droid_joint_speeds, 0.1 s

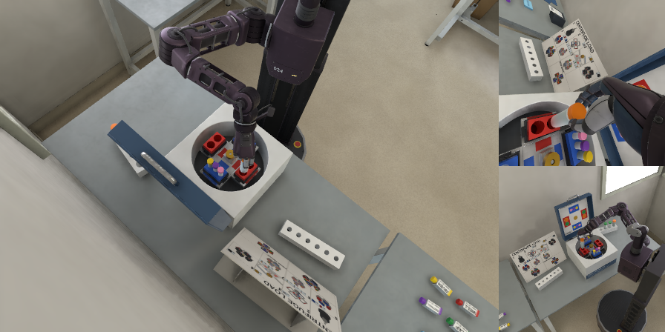R joints 108 34 -97 114 73 -67 62, 493 -14 1048, -1 -1 -100, 91 41 -1, 26, tips 13 18 104, 20 57 105, 5 57 105, -9 36 47, -18 35 42. Torso joints 647. Base. Camera 891 54 1932, -39 -5 -92, -35 93 10

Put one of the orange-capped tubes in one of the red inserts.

[-0.06, 0.00, -0.03, 0.02, -0.09, 0.03, 0.04, 0.85, 0.000, 0.000, 0.000, 0.000, 0.000, 0.000, 0.000, 0.000, 0.000, 0.000, 0.000, 0.000, 0.000, 0.000, 0.000, 0.000, 0.000, 0.000, 0.00]
